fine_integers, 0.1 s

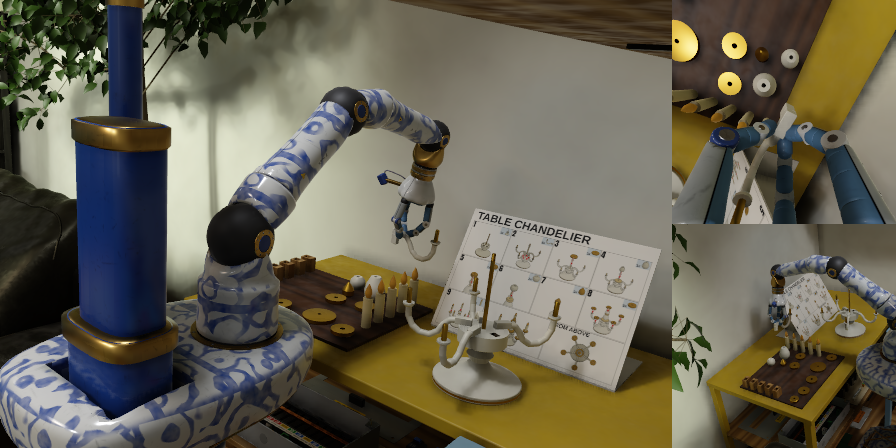R 655 63 188, 2 22 -98, 100 -9 0, 7, tips 0 -18 147, 7 6 144, -7 5 143. Base. Camera -631 -772 582, 75 62 -25, 65 -76 7
65496,6322,18832,-22008,-20124,-2422,745,0,-1762,14655,673,574,14356,-698,521,14319,0,0,0

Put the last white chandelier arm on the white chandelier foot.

64534,1182,19898,-22362,-19901,-2186,0,0,-160,13853,470,-524,13955,-594,-376,14019,-12,22,0
